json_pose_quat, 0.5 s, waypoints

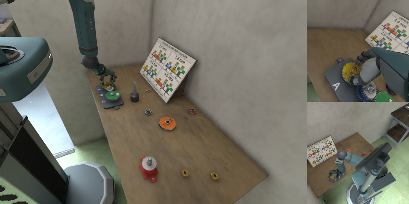R 322 368 54, -12 17 -98, 81 58 0, 47, tips 15 16 124, 24 78 125, 6 78 125. Base. Camera 373 -461 571, 24 73 -64, 97 -25 8
{"arm": {"position": [0.322, 0.368, 0.054], "rotation": [0.094, -0.455, -0.884, -0.050], "gripper": 0.047, "thumb": [0.015, 0.016, 0.124], "index": [0.024, 0.078, 0.125], "middle": [0.006, 0.078, 0.125]}, "base": [0.000, 0.000, 0.000]}

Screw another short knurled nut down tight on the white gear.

{"arm": {"position": [0.330, 0.345, 0.096], "rotation": [0.063, -0.435, -0.897, -0.035], "index": [0.025, 0.078, 0.125], "middle": [0.006, 0.077, 0.125]}, "base": [0.000, 0.000, 0.001]}
